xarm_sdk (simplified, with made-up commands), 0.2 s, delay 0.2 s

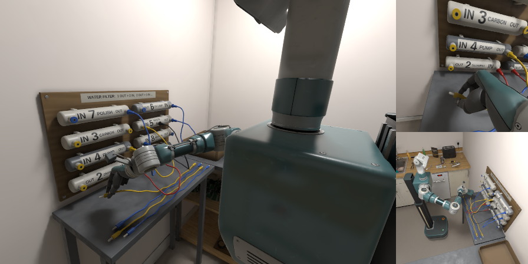R 598 49 104, 21 40 -89, 95 -29 10, 2, tips 16 35 124, 16 58 125, 7 45 63, -10 43 56, -22 42 51. Base. Camera 7 312 505, 58 -77 -27, -79 -61 5
arm.set_servo_cartesian([597.9, 49.2, 103.6, 173.8, -26.4, 75.9])
arm.set_gripper_position(14)
arm.move_thumb(16.1, 35.0, 124.2)
arm.move_index(15.8, 58.3, 125.0)
arm.move_middle(6.5, 44.8, 63.0)
arm.move_ring(-10.1, 43.3, 56.0)
arm.move_little(-22.2, 41.5, 51.0)
base.move(0.0, 0.0, 0.0)

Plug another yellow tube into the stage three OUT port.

arm.set_servo_cartesian([623.3, 14.4, 155.3, 168.8, -20.7, 67.9])
arm.set_gripper_position(4)
arm.move_thumb(16.8, 44.7, 121.4)
arm.move_index(17.7, 48.9, 122.4)
arm.move_middle(6.4, 45.0, 63.3)
arm.move_ring(-10.2, 43.5, 55.7)
arm.move_little(-21.9, 41.5, 51.0)
